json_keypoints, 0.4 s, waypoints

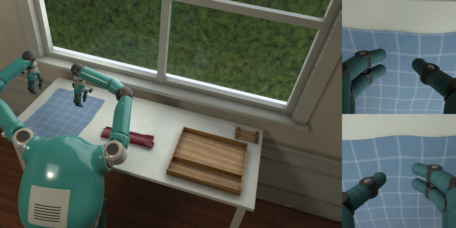R 496 65 150, 0 0 -100, -98 21 0, 33, tips 0 -26 145, 12 24 147, -12 24 147. L 558 366 149, 0 0 -100, 98 -21 0, 34, tips 0 26 145, 12 -25 147, -12 -25 146. Base. Camera -901 -523 1403, 74 3 -67, 11 -99 8
{"right": {"points": [495.7, 64.7, 269.9, 521.9, 59.7, 150.0, 470.4, 70.6, 149.8], "thumb": [0.0, -25.5, 145.4], "index": [11.5, 24.2, 146.6], "middle": [-11.5, 24.4, 146.9]}, "left": {"points": [557.6, 366.1, 269.4, 584.1, 360.4, 149.5, 531.8, 371.7, 149.3], "thumb": [0.0, 25.9, 145.2], "index": [11.5, -24.7, 146.5], "middle": [-11.5, -24.8, 146.5]}, "base": [0.0, 0.0, 0.000]}

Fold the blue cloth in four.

{"right": {"points": [488.1, 50.2, 138.3, 516.5, 45.4, 18.0, 458.1, 57.1, 18.5], "thumb": [0.0, -29.0, 145.3], "index": [11.5, 27.7, 146.5], "middle": [-11.5, 27.9, 146.9]}, "left": {"points": [551.4, 360.7, 137.4, 578.2, 355.0, 16.8, 519.6, 367.4, 18.1], "thumb": [0.0, 29.3, 145.2], "index": [11.5, -27.8, 146.4], "middle": [-11.5, -27.9, 146.4]}, "base": [0.0, 0.1, 0.000]}
